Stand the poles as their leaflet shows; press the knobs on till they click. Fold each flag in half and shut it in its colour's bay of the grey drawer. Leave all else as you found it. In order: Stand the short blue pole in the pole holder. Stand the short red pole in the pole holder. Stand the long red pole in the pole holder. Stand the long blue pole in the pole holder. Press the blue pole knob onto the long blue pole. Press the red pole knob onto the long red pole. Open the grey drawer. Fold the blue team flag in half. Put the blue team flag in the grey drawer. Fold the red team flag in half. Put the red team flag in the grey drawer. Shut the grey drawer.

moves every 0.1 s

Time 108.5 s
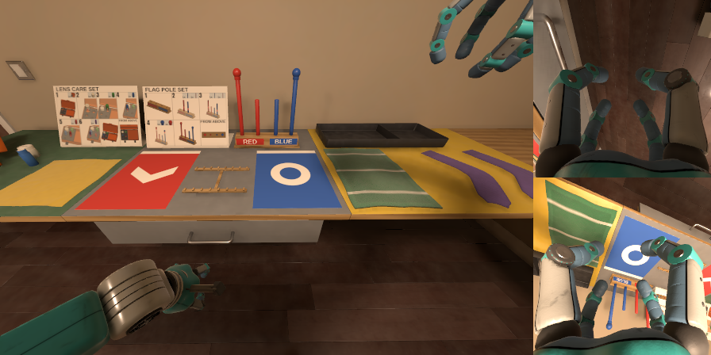C536 R568502320500597524408491539056t500466623i535500623m500535623r465500623e628448267 L456616300500590544570531436043t500529623i528500623m500472623r471500623e409547226 E500536

L499495556509500500500e513496535
L499500551508500500500e514495534
L500507542506500500500
L500511532
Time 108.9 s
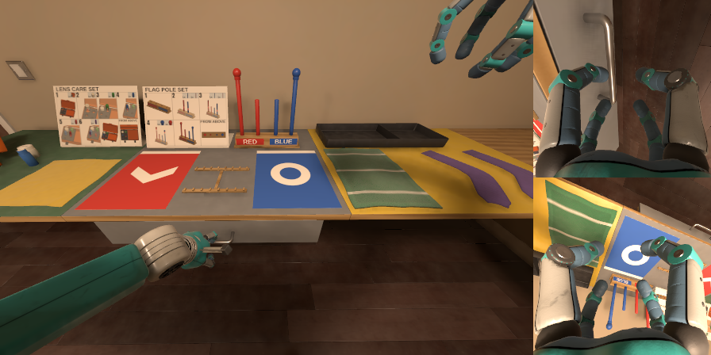C536 R568502320500597524408491539056t500466623i535500623m500535623r465500623e628448267 L455615324500583555570539441043t500529623i528500623m500472623r471500623e415545241 E500536

L500508517502500500500
hold
hold
L500498499
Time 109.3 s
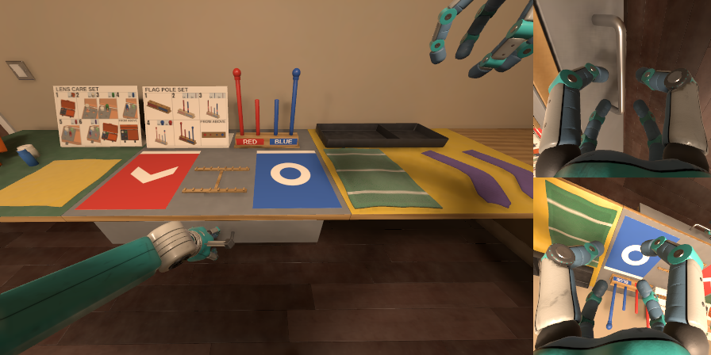C536 R568502320500597524408491539056t500466623i535500623m500535623r465500623e628448267 L456618330500582557570541442043t500529623i528500623m500472623r471500623e418544245 E500536

L499500501i499500500m500501500
L497508507t500496499i493500498m500507498r506500499
L496516513t500497500i497500500m500502500r503500500
L497518514t500494498i491500497m500509497r508500497
